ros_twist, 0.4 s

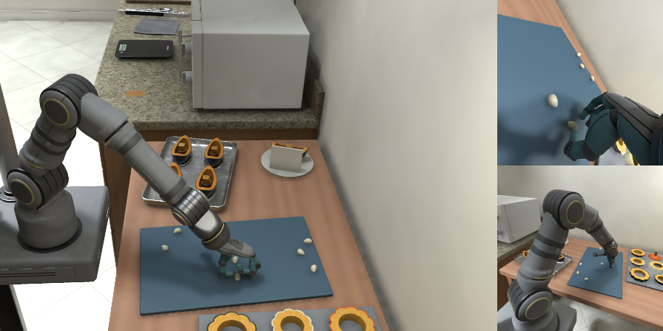R 507 -183 879, 0 -20 -98, 100 0 0, 14, tips 14 21 90, 14 58 92, 5 37 62. Base. Camera 412 -975 1746, 10 81 -58, 99 -9 5

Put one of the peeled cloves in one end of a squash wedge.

twist: {linear: {x: 0.000, y: 0.001, z: -0.018}, angular: {x: 0.00, y: 0.00, z: 0.00}}
gripper: {position: 0.006}
thumb: {thumb_x: 0.000, thumb_y: 0.004, thumb_z: 0.000}
index: {index_x: 0.003, index_y: -0.014, index_z: 0.000}
middle: {middle_x: 0.000, middle_y: 0.000, middle_z: 0.000}
cmd_vel: {linear: {x: 0.000, y: 0.000}, angular: {z: 0.000}}
